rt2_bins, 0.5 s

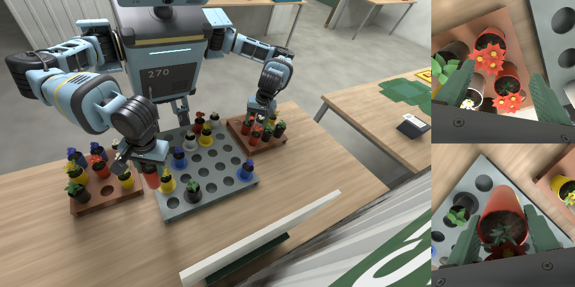R 590 -209 214, -1 0 -100, -56 -83 0, 50. L 460 274 130, -1 0 -100, -56 -83 0, 67. Base. Camera 923 -218 708, -55 35 -76, 44 89 10

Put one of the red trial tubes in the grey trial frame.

0 149 158 57 128 128 128 149 141 138 116 127 128 127 100 128 128 128
